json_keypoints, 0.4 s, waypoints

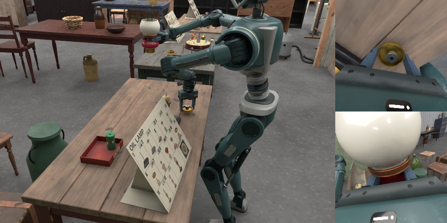R 657 -81 401, 27 96 -1, 96 -27 1, 53. L 352 -9 35, 1 0 -100, -65 -76 0, 69. Base. Camera -212 1355 805, 40 -78 -48, -89 -46 1
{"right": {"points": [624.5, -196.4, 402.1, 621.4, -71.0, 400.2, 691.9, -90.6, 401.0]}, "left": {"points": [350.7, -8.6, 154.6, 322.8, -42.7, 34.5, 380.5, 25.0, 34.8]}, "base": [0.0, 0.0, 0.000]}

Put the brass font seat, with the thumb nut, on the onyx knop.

{"right": {"points": [623.9, -196.3, 403.9, 622.4, -71.3, 402.2, 689.8, -90.1, 403.1]}, "left": {"points": [352.8, 7.1, 299.1, 327.0, -24.5, 178.9, 380.8, 38.6, 179.3]}}
